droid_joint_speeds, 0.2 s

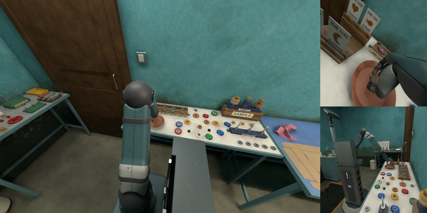R joints 84 28 118 -3 6, 131 -532 821, 6 0 -100, 2 -100 0, 0, tips 17 35 106, 19 56 108, 7 44 68. Torso joints 534. Base. Head -79 39. Camera -44 89 1497, 14 -76 -63, -98 -19 0

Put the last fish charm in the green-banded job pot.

[0.08, -0.22, -0.16, 0.37, -0.07, 1.00, 0.000, 0.000, 0.000, 0.000, 0.000, 0.000, 0.000, 0.000, 0.000, 0.000, 0.000, 0.000, 0.00, 0.00, 0.00]
